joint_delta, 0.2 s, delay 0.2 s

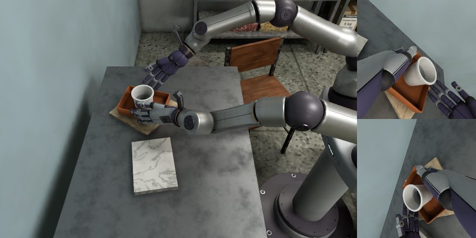R joints -7 60 50 25 28 73, 798 -73 946, 42 90 -13, 54 -36 -76, 32, tips 61 114 82, 33 159 105, 6 166 115, -22 157 109. L joints -7 65 73 -69 -21 135, 780 -24 900, 18 -96 -22, -88 -26 40, 30, tips 61 -114 82, 33 -159 105, 6 -161 120, -22 -158 108. Camera 627 720 1637, 7 -66 -75, -100 -8 -2

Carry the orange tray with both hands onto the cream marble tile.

R513458535525507479502t500500500i500500500m500503497r500501499 L513462533487492510503t499500500i500500500m500492492r500499498
